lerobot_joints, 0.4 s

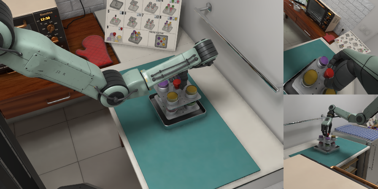R joints -13 35 69 38 -107 -91, 602 241 977, 1 0 -100, -41 91 0, 37, tips 19 28 149, 31 85 150, 8 84 150, -13 48 80. Torso joints 763. Camera 385 -657 1866, 5 69 -72, 99 -13 -6
{"j1.pos": -13.0, "j2.pos": 34.7, "j3.pos": 68.6, "j4.pos": 38.3, "j5.pos": -106.7, "j6.pos": -90.9, "grip.pos": 32, "thumb_x.pos": 19.4, "thumb_y.pos": 28.0, "thumb_z.pos": 148.9, "index_x.pos": 31.2, "index_y.pos": 84.6, "index_z.pos": 149.7, "middle_x.pos": 8.0, "middle_y.pos": 84.4, "middle_z.pos": 150.0, "ring_x.pos": -13.2, "ring_y.pos": 48.3, "ring_z.pos": 79.7, "t1.pos": 763.4}

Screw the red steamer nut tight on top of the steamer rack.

{"j1.pos": -12.8, "j2.pos": 34.1, "j3.pos": 69.6, "j4.pos": 38.3, "j5.pos": -106.2, "j6.pos": -89.0, "grip.pos": 11, "thumb_x.pos": 20.3, "thumb_y.pos": 37.4, "thumb_z.pos": 147.5, "index_x.pos": 30.4, "index_y.pos": 79.0, "index_z.pos": 149.2, "middle_x.pos": 8.0, "middle_y.pos": 77.8, "middle_z.pos": 149.4, "ring_x.pos": -13.2, "ring_y.pos": 48.3, "ring_z.pos": 78.7, "t1.pos": 763.4}
